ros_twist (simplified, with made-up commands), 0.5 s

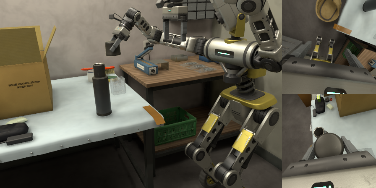R 580 -320 332, 66 -5 -75, -9 -100 -1, 77. L 403 -6 394, 0 0 -100, 0 -100 0, 110. Camera 974 788 500, -42 -84 -34, -88 46 -5

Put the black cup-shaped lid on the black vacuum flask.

right_twist: {linear: {x: 0.154, y: 0.066, z: -0.018}, angular: {x: -0.02, y: 0.00, z: -0.01}}
right_gripper: {position: 0.067}
left_twist: {linear: {x: 0.000, y: 0.000, z: 0.000}, angular: {x: 0.00, y: 0.00, z: 0.00}}
left_gripper: {position: 0.110}
